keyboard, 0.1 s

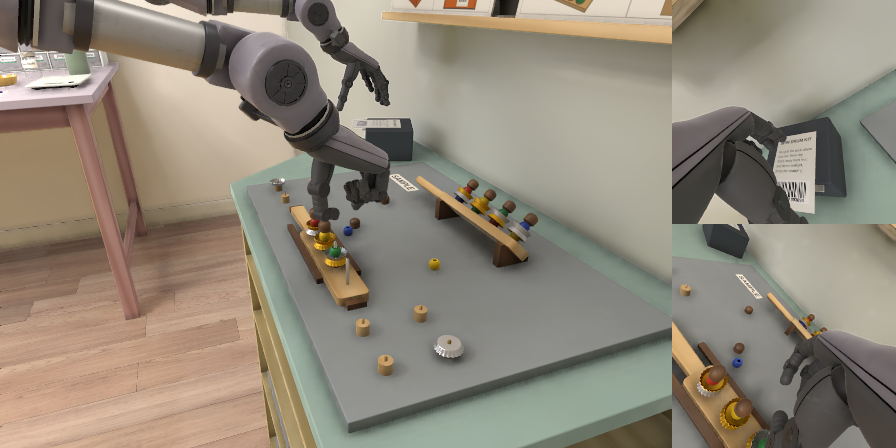R 10 265 557, 0 100 0, 80 0 60, 16, tips 16 24 108, 23 68 110, 5 44 72, -11 40 64, -27 38 58. L 56 222 1069, 0 100 0, -90 0 -44, 96, tips 15 12 123, 26 -105 124, 5 -106 125, -16 -106 122, -40 -102 103. Base. Camera 351, -1 45 90, 100 2 0

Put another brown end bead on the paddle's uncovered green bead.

R> d8 f5 w21 e1 x1 little 0 0 1
